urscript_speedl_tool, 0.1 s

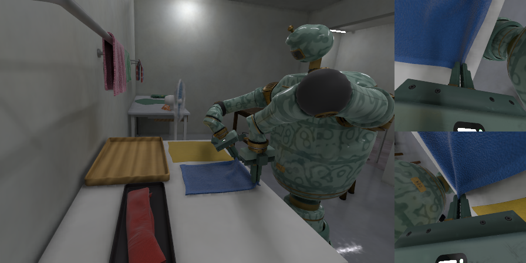R 204 357 888, 59 79 -18, -76 61 23, 4. L 232 352 687, 9 99 9, 97 -11 23, 4. Base. Camera 386, 1 26 97, 100 -6 0

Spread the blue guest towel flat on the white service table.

speedl(in_tool([-0.010, 0.004, 0.004, 0.02, 0.01, 0.02]), a=5) # right
rq_move(181) # right
speedl(in_tool([0.004, -0.003, -0.004, 0.00, 0.00, 0.00]), a=5) # left
rq_move(180) # left
set_base([0.000, 0.000, 0.00])
